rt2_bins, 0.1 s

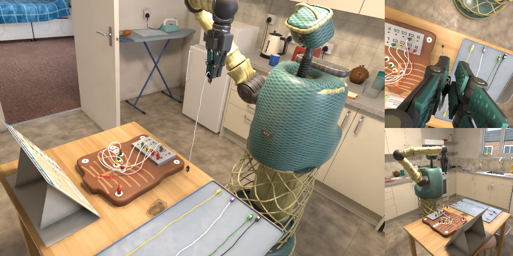R 503 -125 508, 0 0 -100, -11 99 0, 11. Base. Camera 1241 535 846, -61 -60 -51, -75 65 12

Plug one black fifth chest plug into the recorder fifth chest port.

0 129 126 122 128 128 128 255 128 128 128
